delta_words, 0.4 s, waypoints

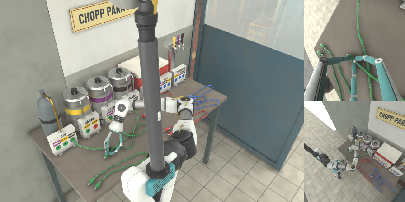R -245 1151 1002, -30 86 -42, 49 52 70, 15, tips 0 -20 198, 10 3 199, -10 4 199. Base. Camera 1973, 0 61 79, 100 -1 0

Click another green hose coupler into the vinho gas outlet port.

R left 36 up 68 near 10 cw 20 tipleft 1 close 15t500505499i489495496m511495496 B500500500
